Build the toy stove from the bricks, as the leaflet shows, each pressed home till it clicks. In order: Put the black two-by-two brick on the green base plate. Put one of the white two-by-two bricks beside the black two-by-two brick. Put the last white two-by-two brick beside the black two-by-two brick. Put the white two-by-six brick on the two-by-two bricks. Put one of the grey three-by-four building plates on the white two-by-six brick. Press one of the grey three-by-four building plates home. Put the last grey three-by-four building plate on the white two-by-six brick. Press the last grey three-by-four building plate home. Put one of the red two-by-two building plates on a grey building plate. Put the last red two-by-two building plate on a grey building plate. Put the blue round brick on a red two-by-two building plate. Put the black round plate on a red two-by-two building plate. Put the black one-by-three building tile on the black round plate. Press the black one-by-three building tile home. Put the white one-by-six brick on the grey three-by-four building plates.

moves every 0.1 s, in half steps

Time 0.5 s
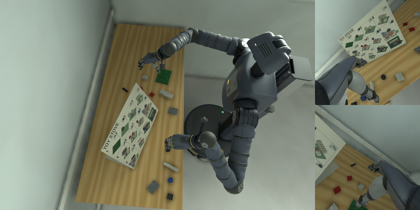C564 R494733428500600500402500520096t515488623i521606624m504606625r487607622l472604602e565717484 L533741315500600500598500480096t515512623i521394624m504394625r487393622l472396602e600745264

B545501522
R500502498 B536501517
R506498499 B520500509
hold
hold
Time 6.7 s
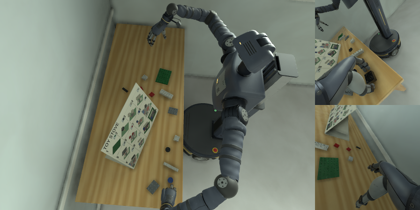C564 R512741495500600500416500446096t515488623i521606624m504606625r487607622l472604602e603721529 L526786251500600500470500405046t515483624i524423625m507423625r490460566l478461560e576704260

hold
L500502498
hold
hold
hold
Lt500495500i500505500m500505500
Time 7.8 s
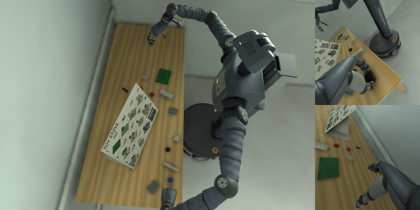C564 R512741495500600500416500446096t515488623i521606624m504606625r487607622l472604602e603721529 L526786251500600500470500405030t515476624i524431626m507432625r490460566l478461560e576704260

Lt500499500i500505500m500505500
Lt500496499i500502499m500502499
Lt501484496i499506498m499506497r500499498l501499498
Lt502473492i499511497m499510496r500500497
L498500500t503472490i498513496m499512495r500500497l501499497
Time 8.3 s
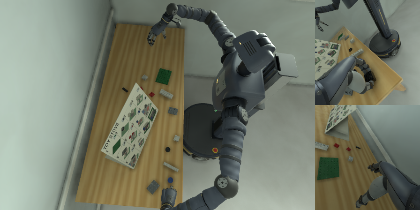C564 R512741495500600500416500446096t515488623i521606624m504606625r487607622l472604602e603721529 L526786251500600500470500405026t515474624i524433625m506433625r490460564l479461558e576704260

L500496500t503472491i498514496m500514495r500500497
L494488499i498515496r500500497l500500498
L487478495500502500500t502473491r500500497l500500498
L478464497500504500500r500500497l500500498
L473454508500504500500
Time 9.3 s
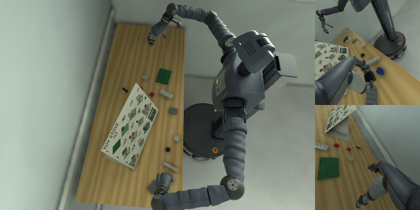C564 R512741495500600500416500446096t515488623i521606624m504606625r487607622l472604602e603721529 L519769271500600499471499404026t515474624i523433626m507433625r490458557l478459551e581703259

L498484605502492500500e529594491
L498486605500490500500r500499499e517570498
L500488603500488500500e508526500
L502488606502488500500e500498500
L504490606502488500500
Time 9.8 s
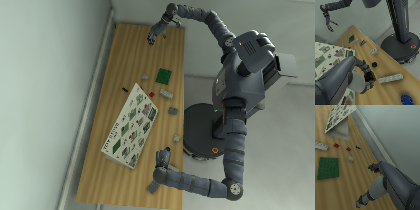C564 R512741495500600500416500446096t515488623i521606624m504606625r487607622l472604602e603721529 L519765300500600499480499402026t515474624i523434625m507433625r490458556l478458551e586716258

L502492606502488500500e484432500
L502492606502488500500e473406508
L503494608502486499500e463414515
L503496608502484499500e460428521
L504496606502484500500e453430529
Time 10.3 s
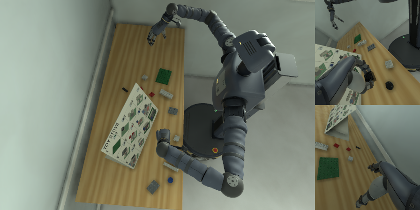C564 R512741495500600500416500446096t515488623i521606624m504606625r487607622l472604602e603721529 L520763328501600499492499400026t515474624i523434626m507433625r490458556l478458551e577695261

L504498606502484500500e450436535
L504498606502484500500e444436543
L503498608502484500500e439434555
L503500608501482502500e438432567
L506502607502480500500e437430579
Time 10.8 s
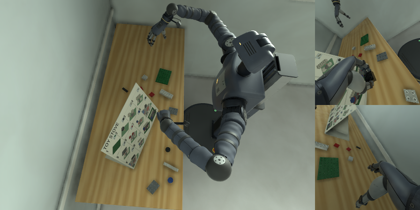C564 R512741495500600500416500446096t515488623i521606624m504606625r487607622l472604602e603721529 L522761357500600499507499400026t515474624i523434625m507433625r490458556l478458551e561676275

L504502606502480500500e437434591
L504502606502480500500e441438603
L505504592502482500500e454448598
L502504565501488502500e472462576
L501504544501490502500t504472490r500499500e482476553
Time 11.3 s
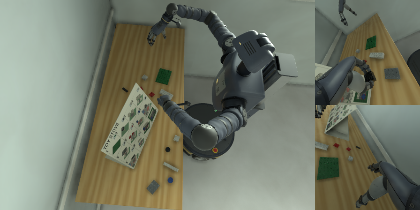C564 R512741495500600500416500446096t515488623i521606624m504606625r487607622l472604602e602721529 L523761380500600499522499402026t515474624i523434626m507433625r490458556l478458551e547662299

L503504536502492500500e485492533
L503506536502492499500e482510514
L501504537500492500500e480522505
L502504548500490500500e472532505
L505506563500486500500e458552510
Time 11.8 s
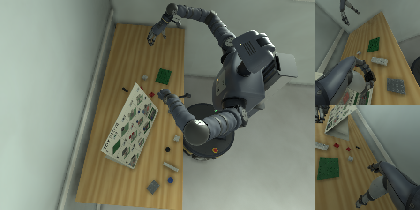C564 R512741495500600500416500446096t515488623i521606624m504606625r487607622l472604602e603721529 L524762391501600499529499404026t516474624i524433626m507433625r490457556l478458551e541665305

L503508577500482500500e445578513
L503506579502478500500e443602514
L501502552502484500500e463576507
L501500519
hold
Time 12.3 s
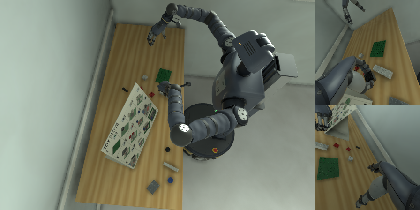C564 R512741495500600500416500446096t515488623i521606624m504606625r487607622l472604602e602721529 L524762405500600500541499409026t516474624i524433626m507433625r490457556l478458551e530683308

hold
L500504500502500500500t502473491
hold
hold
L503502478500502500500
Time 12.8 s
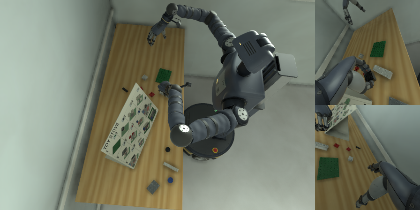C564 R512741495500600500416500446096t515488623i521606624m504606625r487607622l472604602e602721529 L524762404500600501540500409026t516474624i523433626m507433625r490457556l478458551e530684308

L506502454500504500500e526480463
L509504432500506500500e539470446
L511504418500508500500e551476430
L512504404498508500500
L514504396498508500500e578480414
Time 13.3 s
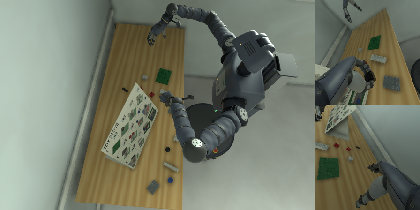C564 R512741495500600500416500446096t515488623i521606624m504606625r487607622l472604602e603721529 L527763383500600500535500406026t516474624i523433626m507433625r490457556l478458551e541680291

L515504392500508500500e586494413
L513504392500508500500e597522403
L514506390498508500500e606558399
L514506390498508500500e620592401
L513506392498508500500e624622418
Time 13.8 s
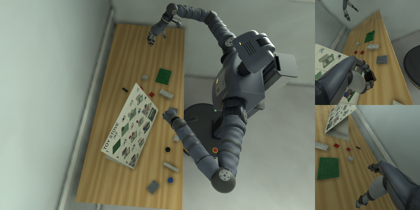C564 R512741495500600500416500446096t515488623i521606624m504606625r487607622l472604602e603721529 L530763354499600501528501404026t516474624i523433626m507433625r490457556l478458551e569691265

L514504396498508500500e621652440
L513504408496508499500e604650471
L511506426497506497500e574616494
L505504456497504497500e537560501
L503502482e510514501
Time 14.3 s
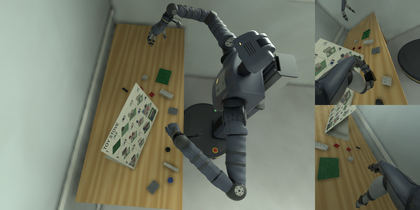C564 R512741495500600500416500446096t515488623i521606624m504606625r487607622l472604602e603721529 L533764336499600501523501403026t516474624i523433626m507433625r490457556l478458551e593724258

hold
L499502498
hold
Le500512502
Le501528504
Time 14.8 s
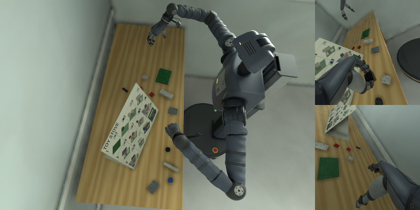C564 R512741495500600500416500446096t515488623i521606624m504606625r487607622l472604602e603721529 L533764335500600500523500403026t516474624i523433626m507433625r490457556l478458551e593725258

Le500540508
Le499546510
Le496550516
Le496546516
hold
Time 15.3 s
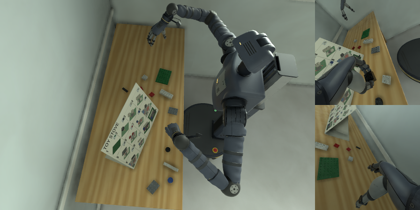C564 R512741495500600500416500446096t515488623i521606624m504606625r487607622l472604602e603721529 L533764335500600500523500403026t516474624i523433626m507433625r490457556l478458551e593737261

hold
L499502504
L498502522500502500500
L498504541500506500500
L499504553500508500500e449464497
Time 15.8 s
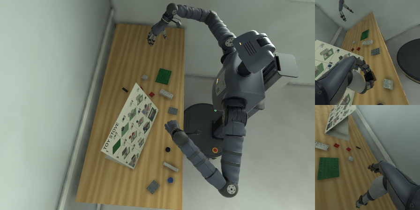C564 R512741495500600500416500446096t515488623i521606624m504606625r487607622l472604602e603721529 L533764341500600499520499402026t516474624i523433626m507433625r490457556l478458551e589733261

L497504559502508500500e445506513
L497504567502508500500e435552535
L496506588502510500500
L494506604500512500500
L495506610500514500500
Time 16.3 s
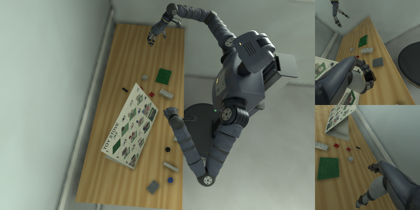C564 R512741495500600500416500446096t515488623i521606624m504606625r487607622l472604602e602721529 L532765364501600499511499401026t516474624i523433626m507433625r490457556l478458551e568747273

L495504608500514502500
L498504607501512502500
L496506606502512500500
L496508606502512500500
L496508606502512500500
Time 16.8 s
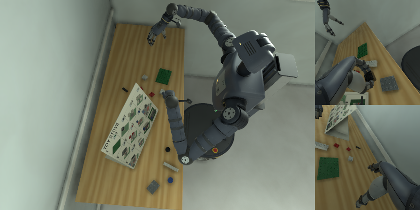C564 R512741495500600500416500446096t515488623i521606624m504606625r487607622l472604602e602721529 L530767393500600499499499400026t516474624i523433626m507433625r490457556l478458551e547758300

L496506606502514500500t501473491
L496506606502514500500
L496508606502512500500
L495510608502512500500
L495510608502512500500e482494603
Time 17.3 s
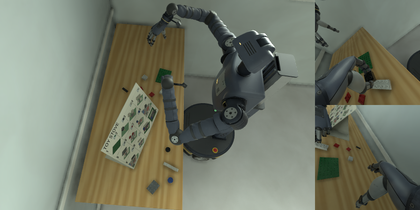C564 R512741495500600500416500446096t515488623i521606624m504606625r487607622l472604602e602721529 L529768422500600499486500401026t515474624i523433626m507433625r490457556l478458551e537759328

L496512606502512500500
L496514604502512500500
L493520599502512500500
L493524591502512500500
L495528575502512500500e495476559
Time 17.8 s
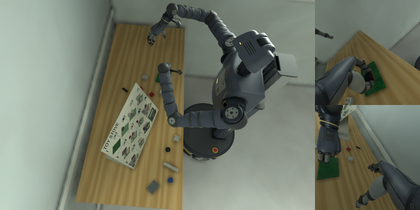C564 R512741495500600500416500446096t515488623i521606624m504606625r487607622l472604602e603721529 L528773449500600499475499403026t515474624i523433626m507433625r490457556l478458551e535755353

L497534551502510500500e490474531
L497536528502506500500e489480510
L498536510e489486495
L498528501e490488489
L498516500e494492490
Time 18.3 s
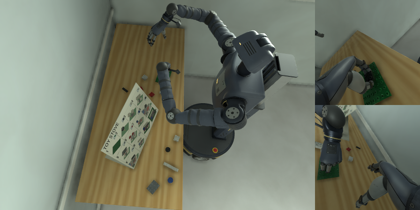C564 R512741495500600500416500446096t515488623i521606624m504606625r487607622l472604602e602721529 L528781454500600499471499404026t515474624i523433626m507433625r490457556l478458551e533750357

L500506500502500500500
hold
hold
L500502498
L503506497
L503508497
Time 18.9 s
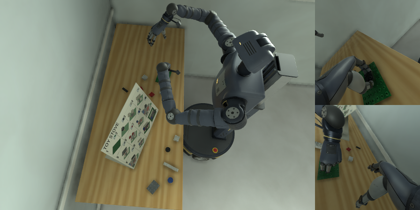C564 R512741495500600500416500446096t515488623i521606624m504606625r487607622l472604602e603721529 L528781454500600500471500404026t515474624i523433626m507433625r490457556l478458551e533750356

L500510498t503473491
L500512498
L500512498
L500508500
hold
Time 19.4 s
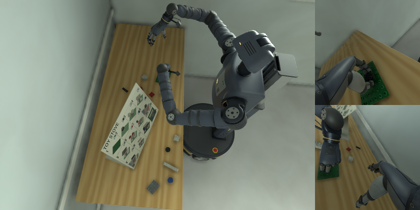C564 R512741495500600500416500446096t515488623i521606624m504606625r487607622l472604602e603721529 L528783454500600500471500404026t515474624i523433626m507433625r490457556l478458551e533751356

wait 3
L500500500
L500502500
L500506500
L500510500
L500514500
L500518500
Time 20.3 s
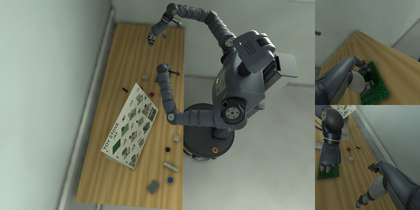C564 R512741495500600500416500446096t515488623i521606624m504606625r487607622l472604602e603721529 L528784454500600500471500404026t515474624i523434626m507433625r490457556l478458551e533751356

L500522500
L500522500
L500522500
hold
L500522498
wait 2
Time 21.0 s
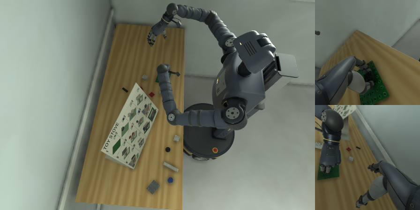C564 R512741495500600500416500446096t515488623i521606624m504606625r487607622l472604602e603721529 L528785454500600501471501404026t515475624i523434625m507434625r490457556l478458551e534752356

L500518498t502478494i499510497m499510497
L500512498t501492498i500503499m500503499
L500508498t500501500i500499500m500499500
L500506498t500502500i500498500m500498500
L500504498t500503500i500497500m500497500
L500500500t500504500i500496500m500496500
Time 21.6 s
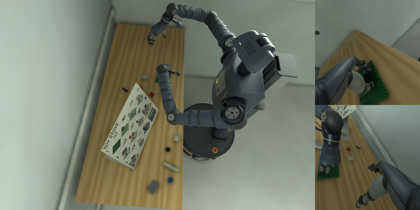C564 R512741495500600500416500446096t515488623i521606624m504606625r487607622l472604602e603721529 L528785454500600500471500404032t515478624i524431625m507431625r490457556l478458551e534752356

L500492500t500507500i500491500m500491500r500502503l500501504
L498484500500498500500t500505500l500501503
L498474500500488500500r500502506l501502506
L492464500500474500500r500500504l500501503
L474458497500456500500r500500503l500500503
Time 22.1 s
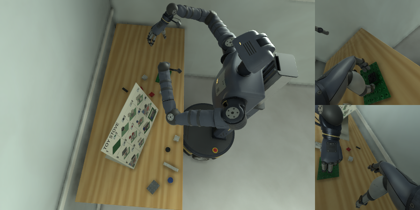C564 R512741495500600500416500446096t515488623i521606624m504606625r487607622l472604602e603721529 L526778454500600500484500401046t515484624i524423625m507423625r490459562l478460557e532750355

L452460496500442500500r500500502l500500502
L427474496500438500500r500500502
L410490496500436500500r500500502
L402502496500434500500r500500502l501500501
L404510494500436500500
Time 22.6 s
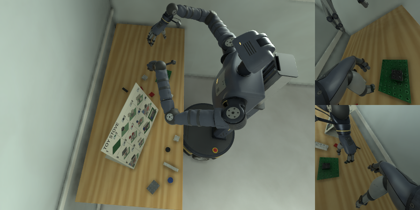C564 R512741495500600500416500446096t515488623i521606624m504606625r487607622l472604602e603721529 L507773453501600500537500407047t515484624i524423625m507422625r490459565l478461559e530747355

L410514496500436502500r500501501e497486518
L419518496500438502500e489470518
L437524496500450502500e486464513
L457526497501464502500e491474510
L478518498501480502500e496486507
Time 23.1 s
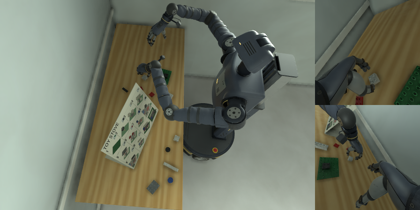C564 R512741495500600500416500446096t515488623i521606624m504606625r487607622l472604602e602721529 L487778452500600500578500437047t515484624i524423625m507422625r490460566l479461559e529741358

hold
hold
L502502500500500500500
L502506499
L502518499498498500500e497492497
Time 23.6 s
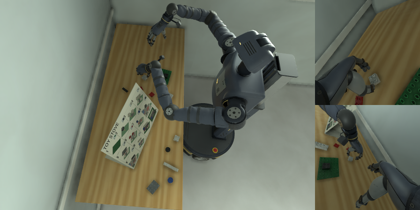C564 R512741495500600500416500446096t515488623i521606624m504606625r487607622l472604602e603721529 L487779452500600500579500438047t515484624i524423625m507422625r490460566l479461559e529740359

L503532497498496500500e493486496
L502536499500496500500e493488494
L500532498e495490497
L500520500e497490497
hold
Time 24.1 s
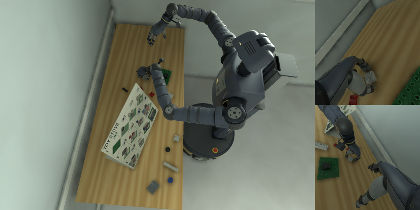C564 R512741495500600500416500446096t515488623i521606624m504606625r487607622l472604602e603721529 L488786451500600500580500440047t515484624i524423625m507422625r490460566l479461559e527738358

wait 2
Lt500495500i500505500m500505500
hold
Lt500495500i500505500m500505500
Lt500496500i500505500m500505500
Lt500497500i500505500m500505500
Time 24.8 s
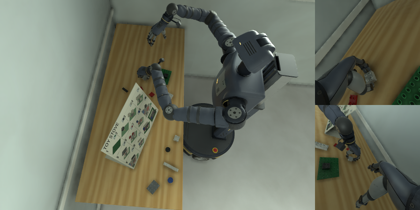C564 R512741495500600500416500446096t515488623i521606624m504606625r487607622l472604602e603721529 L488786451500600500580500440034t515478624i524429625m507429625r490460566l479461559e527738358

Lt500497500i500505500m500505500
Lt500496500i500505500m500505500
Lt500501500i500505500m500502500
Lt501490498i499504499m499504499r500500499
Lt502479494i499508497m499508496r500500497l500500497
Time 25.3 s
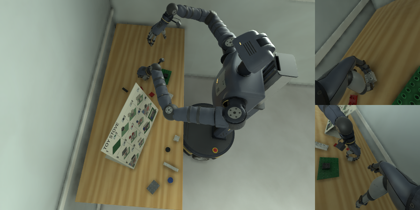C564 R512741495500600500416500446096t515488623i521606624m504606625r487607622l472604602e603721529 L488786451500600500580500440029t515478624i524435626m506434625r490460566l479461559e527738358

Lt503470491i498512496m499512495
Lt503472491r500500497
L500500500i498514496m500513495r500500497l501499498
L500496500r500500497l501499498
L500486498500498500500t502473491r500500497l500499498
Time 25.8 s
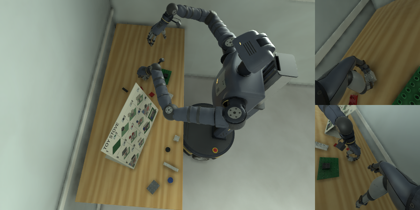C564 R512741495500600500416500446096t515488623i521606624m504606625r487607622l472604602e603721529 L488786451500600500580500440026t515475624i523434625m507434625r490460561l479460555e527738358

L502472499500494500500
L515464498500490500500r500499497l500500498
L534460496500486500500
L556464492500484500500l500499498
L578474487500482500500r499499499
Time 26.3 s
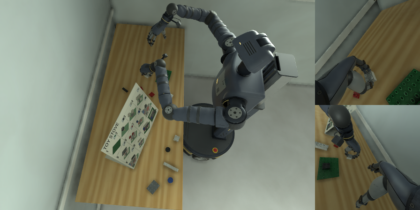C564 R512741495500600500416500446096t515488623i521606624m504606625r487607622l472604602e603721529 L495776450500600500586500448026t515475624i523434625m507434625r491459557l479459552e526735357

L593484484500480500500e500502498
L599492486499482498500e503504505
L592500486499482498500r500499499l500500499e505508512
L583512488498482500500e504500517
L567524490498484500500e499486518
